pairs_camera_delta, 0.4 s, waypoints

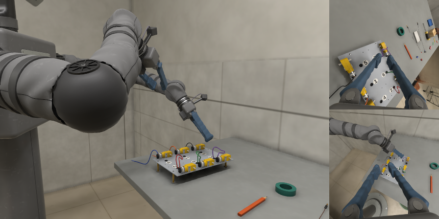R -22 -86 798, 35 49 80, 90 7 -43, 26. L 180 114 956, 53 79 -30, -11 -28 -95, 18. Camera 402, 0 -99 -17

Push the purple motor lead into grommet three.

R: position x=+0 y=+0 z=+0 | L: position x=+19 y=+19 z=+4 rotation rx=-9.6 ry=-10.5 rz=+3.2
